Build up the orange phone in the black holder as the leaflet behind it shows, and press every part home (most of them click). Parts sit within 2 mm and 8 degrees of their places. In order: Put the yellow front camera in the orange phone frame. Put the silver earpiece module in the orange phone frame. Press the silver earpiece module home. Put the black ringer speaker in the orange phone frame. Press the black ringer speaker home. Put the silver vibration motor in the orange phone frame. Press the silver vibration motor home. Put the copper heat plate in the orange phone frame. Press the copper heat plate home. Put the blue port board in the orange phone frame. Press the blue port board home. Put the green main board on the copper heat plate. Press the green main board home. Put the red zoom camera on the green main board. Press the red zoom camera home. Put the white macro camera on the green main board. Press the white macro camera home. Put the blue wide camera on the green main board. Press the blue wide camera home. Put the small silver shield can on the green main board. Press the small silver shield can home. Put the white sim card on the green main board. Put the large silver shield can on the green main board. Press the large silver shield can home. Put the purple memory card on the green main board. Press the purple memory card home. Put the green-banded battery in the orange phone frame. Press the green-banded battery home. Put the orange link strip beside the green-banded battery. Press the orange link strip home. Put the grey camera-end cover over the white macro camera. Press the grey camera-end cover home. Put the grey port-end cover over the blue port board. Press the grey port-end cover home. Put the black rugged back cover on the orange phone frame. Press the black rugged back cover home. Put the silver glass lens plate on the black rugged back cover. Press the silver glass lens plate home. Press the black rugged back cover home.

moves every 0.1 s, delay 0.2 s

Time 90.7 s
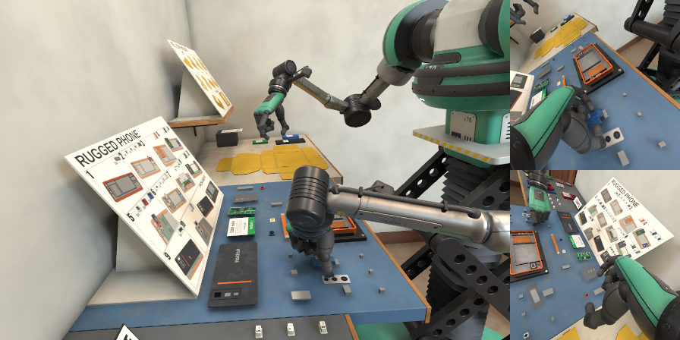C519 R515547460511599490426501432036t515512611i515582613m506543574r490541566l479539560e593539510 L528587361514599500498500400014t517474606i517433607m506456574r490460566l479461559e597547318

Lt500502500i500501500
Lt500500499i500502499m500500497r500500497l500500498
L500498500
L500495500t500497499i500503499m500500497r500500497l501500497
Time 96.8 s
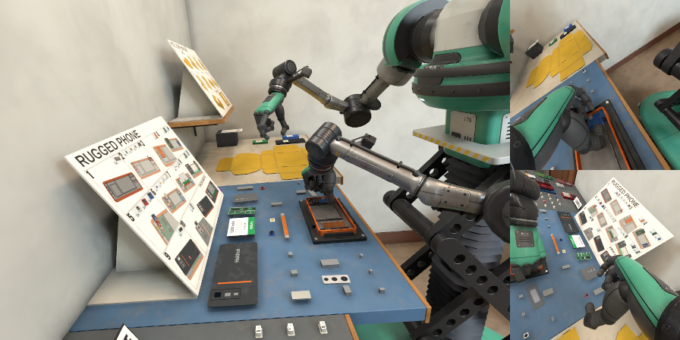C519 R515547460511599490426501432036t515512611i515582613m506543574r490541566l479539560e593539511 L544583421511599501501501400017t518476607i517431608m506456573r490460564l479461557e596556343

L500493500r500500501
L500492500l500500501
hold
hold
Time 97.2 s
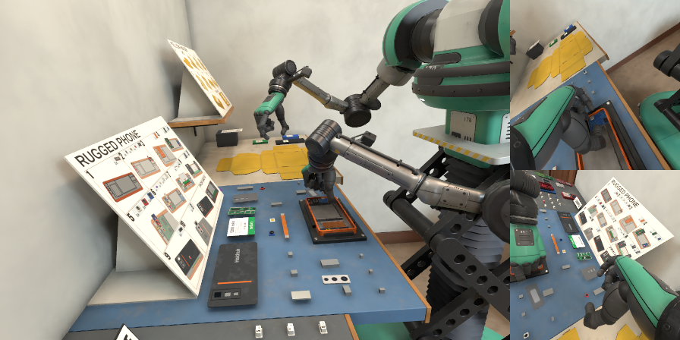C519 R515547460511599490426501432036t515512611i515582613m506543574r490541566l479539560e593539511 L544581421510599501501501400017t517476607i517431608m506456574r490460566l478461559e596556343

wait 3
L501499492498500503500t500505500i500495500
L501499485496500505500t499511502i499489502
L501499481496501506500t498511505i498489505
L500500483496501506500
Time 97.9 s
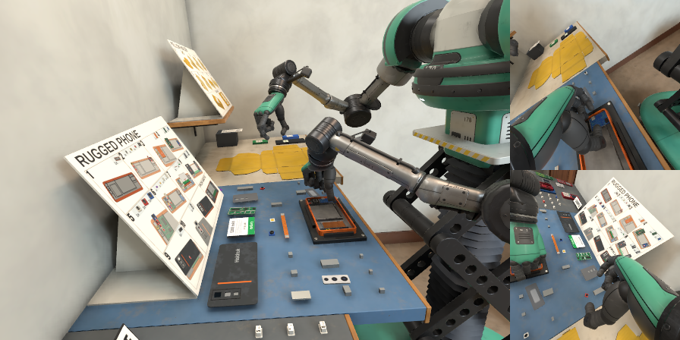C519 R514547460511599490426501432036t515512611i515582613m506543574r490541566l479539560e593539511 L544580419508600499501499400022t517479607i517428608m506456574r490460566l478461559e597555340

L500503487497500505500i499497502
L500505492498500504500t500501501
hold
hold
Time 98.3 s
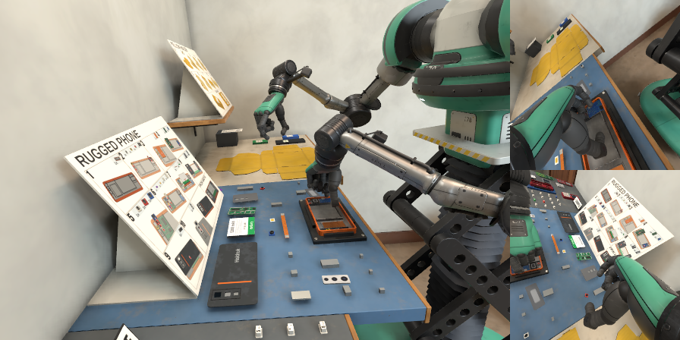C519 R515547460511599490426501432036t515512611i515582613m506543574r490541566l479539560e593539510 L544581412501600494501494400036t515488612i515418613m506456574r490460566l478461559e599555336

L500500500499500500500
hold
hold
L500501500
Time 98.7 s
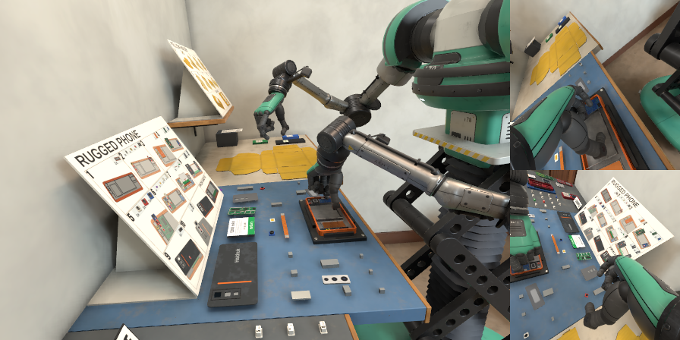C519 R515547460511599490426501432036t515512611i515582613m506543574r490541566l479539560e593539511 L544581412499600493500493400036t515488612i515418613m506456574r490460566l478461559e599555336

L500503500
L501505500
L501507500
L501508499
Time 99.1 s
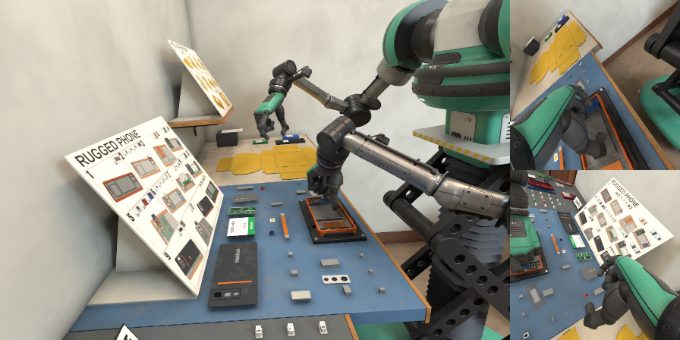C519 R515547460511599490426501432036t515512611i515582613m506543574r490541566l479539560e593539511 L544582412499600493500493400036t515488612i515418612m506456574r490460566l478461559e599555336

L501508499
L501509498i500498502
L501509498i500498503
L501509498
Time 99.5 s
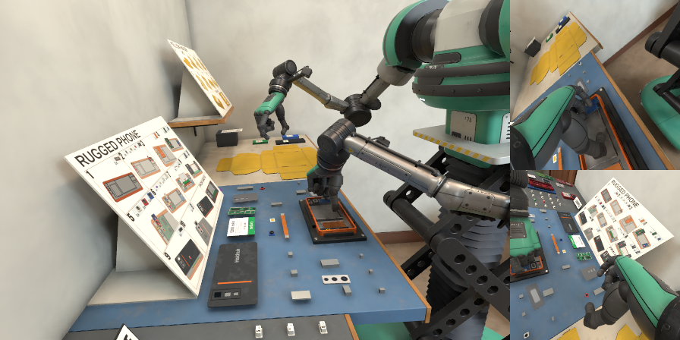C519 R515547460511599490426501432036t515512611i515582613m506543574r490541566l479539560e593539511 L544583412499600494501494400035t515488612i515420611m506456574r490460566l478461559e599555335

L501509498i500497504
Li500496504
L501510497
Li500495505
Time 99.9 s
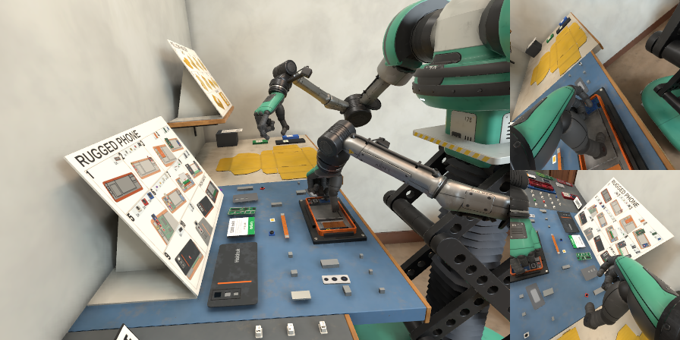C519 R515547460511599490426501432036t515512611i515582613m506543574r490541566l479539560e593539510 L543583413499600495501495400035t515488612i515420611m506456574r490460566l478461559e600555335

Li500494505
hold
L501509497i500493505
L501502497
L501494498i499492505
L501490499
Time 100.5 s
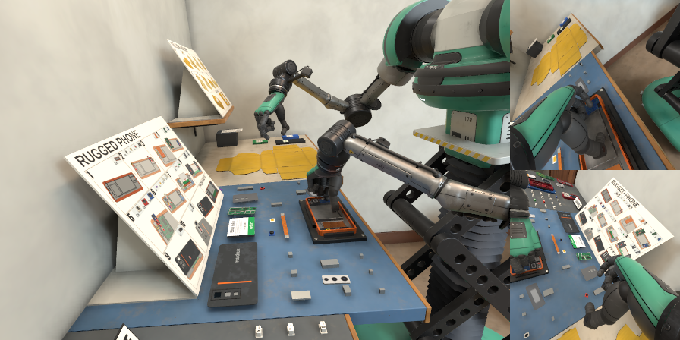C519 R515547460511599490426501432036t515512611i515582613m506543574r490541566l479539560e593539510 L544582412499600495501495400035t515488612i515419613m506456574r490460566l478461559e599555335

L501488500
L500491500i500503498
Li501505497
Li501505497
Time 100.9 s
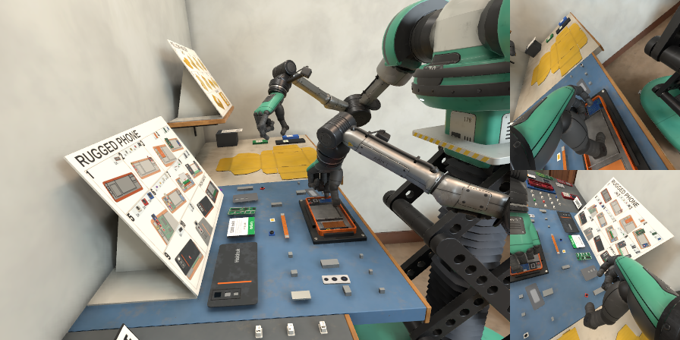C519 R515546460511599490426501432036t515512611i515582613m506543574r490541566l479539560e593539511 L544579412499600493500493400038t515488612i515414616m506456574r490460566l478461559e598555335

Li500502498
B501500500
B506506500
B515517500
B524527499
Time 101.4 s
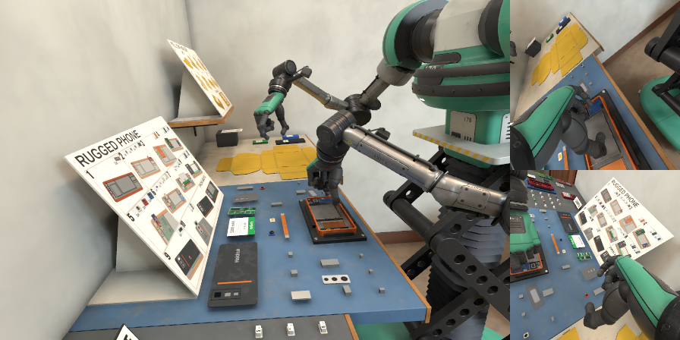C519 R514546460511599490426501432036t515512611i515582613m506543574r490541566l479539560e592539510 L544578412499600493500493400036t515488612i515418613m506456574r490460566l478461559e597555335

B528530499
B525527499
B516518500
L504498504
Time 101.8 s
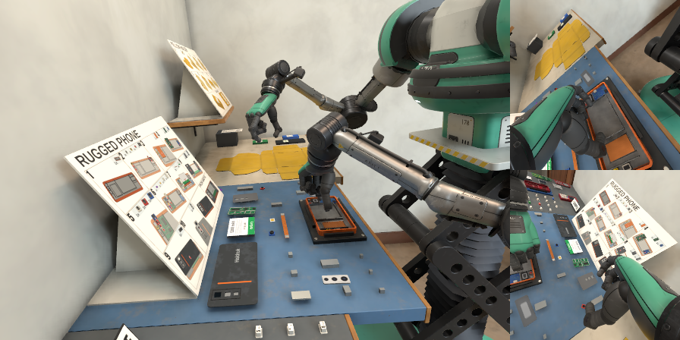C519 R504547449511599490426502433036t515512611i515582613m506543574r490541566l479539560e583539499 L534579401499600493500493400036t515488612i515418613m506456574r490460566l478461559e586555324

hold
hold
hold
hold
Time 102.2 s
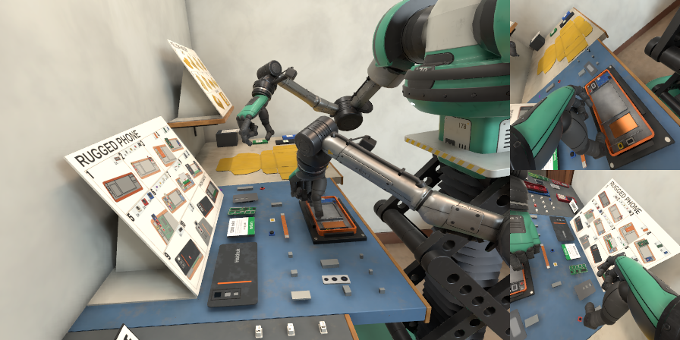C519 R503546448511599489426501433036t515512611i515582613m506543574r490541566l479539560e581539497 L532578399499600493500493400036t515488612i515418613m506456574r490460566l478461559e585554322

hold
hold
hold
hold
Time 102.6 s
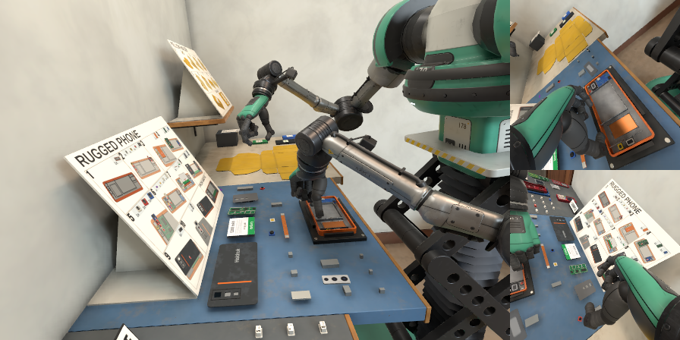C519 R502547447511599490426501433036t515512611i515582613m506543574r490541566l479539560e581539497 L531579398500600493500493400036t515488612i515418613m506456574r490460566l478461559e585555322

hold
R495506494500496500500t501502497i500498497 L498493496500497499500
R491513488500492500500t502505495i501495495 L496486492501494499500
R487521482499487501500t501505496 L493482483501490498500
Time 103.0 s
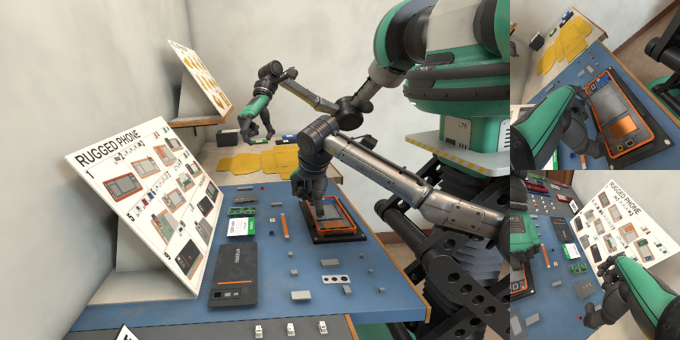C519 R502547447511599490426501432036t515512611i515582613m506543574r490541566l479539560e580539497 L532578398500600493500493400036t515488612i515418613m506456574r490460566l478461559e585554322

R484526478499484501500t501505498i501496498 L490482475501487498500
R482530475499482501500i500498499l500500499 L487480468501485497500
R481531473499481501500i500498500l499500500 L486479464502484497500
R481532473499481502500t500502499i500498499l500500499 L485478462502483497500
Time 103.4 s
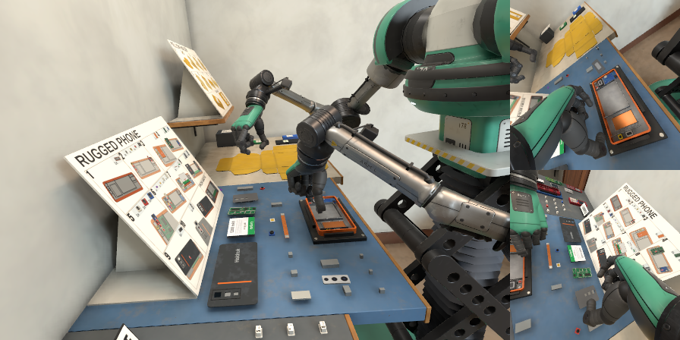C519 R497556439513599491441500419027t516518607i516576608m506543574r490541566l479539560e573540490 L529571391503600495515494401036t515488612i515418613m506456574r490460566l478461559e586553318

R481532473499481502500t500500499i500499500l500500501 L484478461502482497500e506497488
R481531473499481501500t500499500 L485478461502482497500
R482530475499482501500 L485478461502483497500
R485527479499485501500 L485478462502483497500
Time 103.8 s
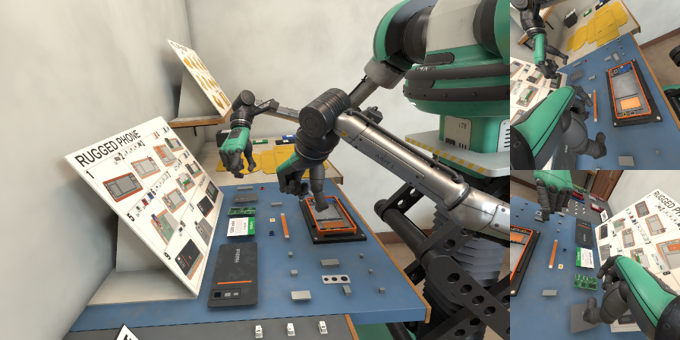C519 R489569428514599493465498406024t517519606i516575607m506543574r490540566l479539559e563539480 L523562375508600500539497408036t515488612i515418613m506456574r490460566l478461559e589552312

R489523484499487501500 L485478462503483497500
R493518491499490501500 L485479462503483498500
R497515496499493501500 L486479463503483498500e500497494
R499509499 L488481467502485499500
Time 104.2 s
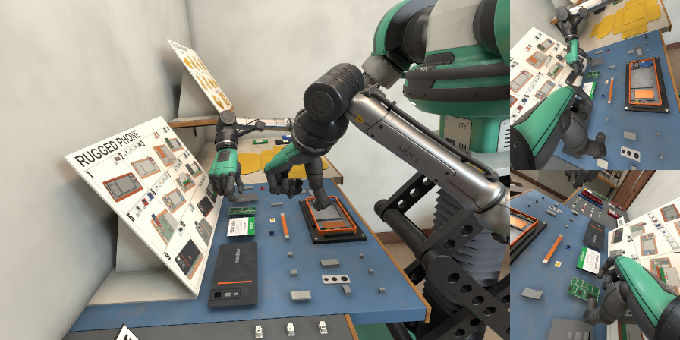C519 R484580420516599494485496401025t516519606i516575607m506543574r490540566l478539560e555536470 L518553359511599507560499420036t515488612i515418613m506456574r490460566l478461559e590550308

L490485473501488499500
L494491484500493499500
hold
hold
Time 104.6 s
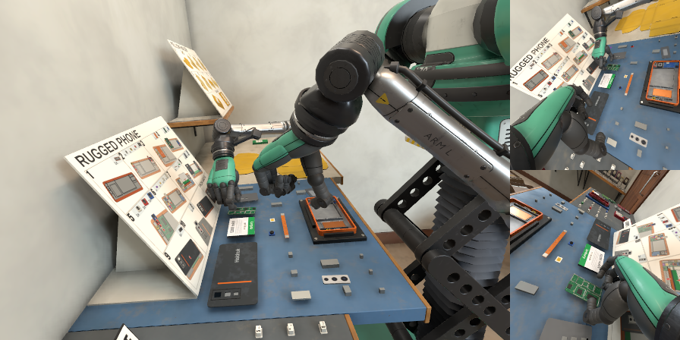C519 R483583420515599494490495401025t516519606i516575607m506543574r490540566l478539560e554536469 L514546347510599512574500433036t515488612i515418613m506456574r490460566l478461559e589549306

hold
R503504501
R506507501
R507509501
